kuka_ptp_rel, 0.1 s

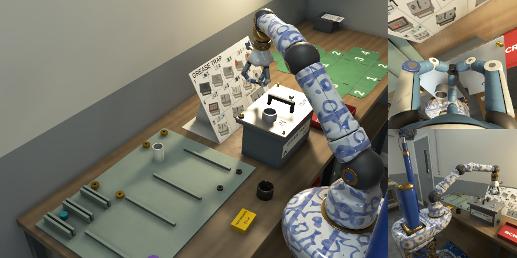R joints 15 46 -35 59 24 81 103, 554 -303 228, 1 -1 -100, -84 -54 -1, 16, tips 0 -16 131, 14 8 131, -14 8 131. Torso joints 578. Base. Camera -132 975 1057, 50 -64 -59, -79 -61 -1

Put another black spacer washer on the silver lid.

PTP_REL {A1 1.67, A2 0.92, A3 -0.69, A4 -1.04, A5 0.70, A6 -0.04, A7 2.15}
GRIP(1.3)
